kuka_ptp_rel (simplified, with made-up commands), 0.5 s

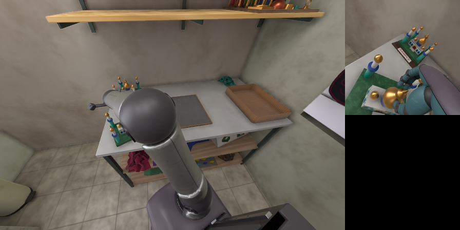R joints -39 22 -24 94 -13 31 36, 592 152 968, 2 1 -100, 99 -14 2, 29, tips 15 25 124, 24 69 125, 6 69 125, -10 41 66, -21 39 60. Torso joints 577. Base. Camera 13 116 1466, 62 -34 -71, -47 -88 0

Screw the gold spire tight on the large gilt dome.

PTP_REL {A1 37.29, A2 3.84, A3 35.01, A4 -5.09, A5 29.93, A6 8.01, A7 -68.14}
GRIP(29.4)
